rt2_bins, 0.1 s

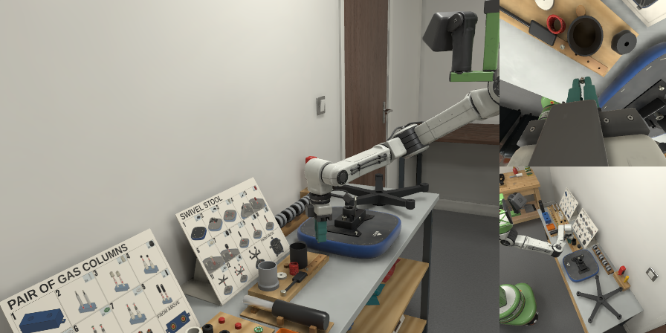R 841 159 117, 0 0 -100, 66 -75 0, 10. Base. Camera 266 1416 729, 54 -81 -25, -84 -54 -6

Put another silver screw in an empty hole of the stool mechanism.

0 124 120 130 128 128 143 254 128 128 128
